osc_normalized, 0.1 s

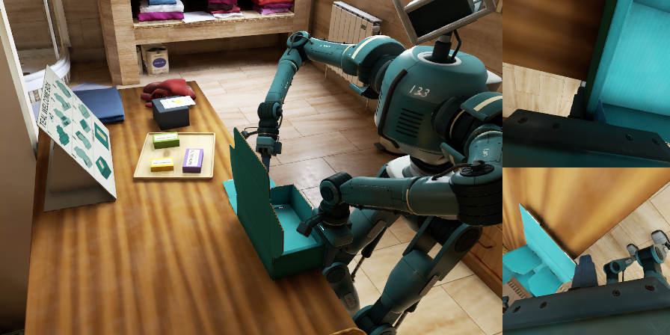R 385 -216 -4, 26 55 -80, -48 -64 -60, 0. L 385 181 19, 1 1 -100, 1 -100 -1, 9. Base. Camera 831 822 778, -30 -78 -55, -94 34 3

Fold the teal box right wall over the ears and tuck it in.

[0.001, 0.027, 0.093, -0.018, 0.009, 0.009, 1.00, -0.002, -0.001, 0.000, 0.000, 0.000, 0.000, 0.99, 0.000, 0.000, 0.000]
